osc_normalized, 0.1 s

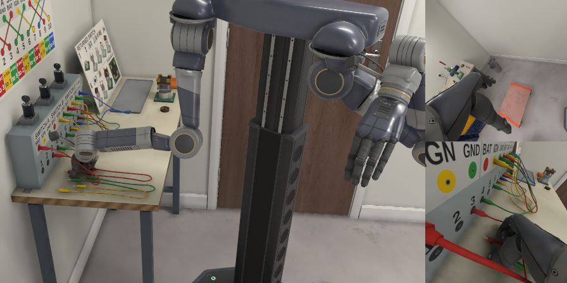R 281 -542 0, 21 -30 -93, -83 -55 -1, 9, tips 18 30 106, 18 64 108, 6 43 74, -10 40 66, -21 39 60. L 263 369 405, 0 0 -100, -100 0 0, 96, tips 15 12 123, 21 -106 124, 4 -106 125, -13 -107 122, -28 -104 102. Base. Camera 1074 551 885, -72 -48 -50, -58 81 5

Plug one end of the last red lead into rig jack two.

[0.000, 0.000, 0.000, 0.000, 0.000, 0.000, 0.69, 0.000, 0.000, 0.000, 0.000, 0.000, 0.000, 0.000, 0.000, 0.000, 0.000, 0.000, 0.000, 0.000, 0.000, 0.000, 0.003, 0.002, -0.001, 0.000, 0.000, 0.000, -1.00, 0.000, 0.000, 0.000, 0.000, 0.000, 0.000, 0.000, 0.000, 0.000, 0.000, 0.000, 0.000, 0.000, 0.000, 0.000, 0.000, 0.000, 0.000]
